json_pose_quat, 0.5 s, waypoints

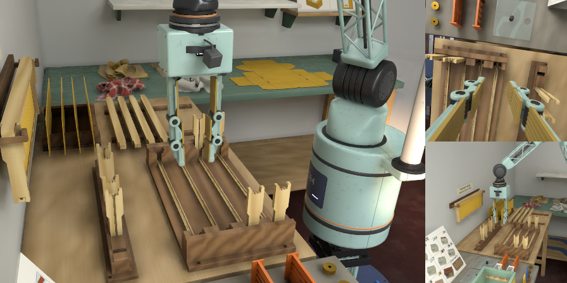R 604 353 247, -2 0 -100, 99 10 -2, 47. Base. Camera 743 1097 621, -21 -88 -42, -98 21 4
{"arm": {"position": [0.604, 0.353, 0.247], "rotation": [0.008, -0.670, -0.742, 0.005], "gripper": 0.047}, "base": [0.000, 0.000, 0.000]}

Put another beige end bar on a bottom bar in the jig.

{"arm": {"position": [0.759, 0.330, 0.217], "rotation": [0.000, -0.670, -0.742, 0.001]}}
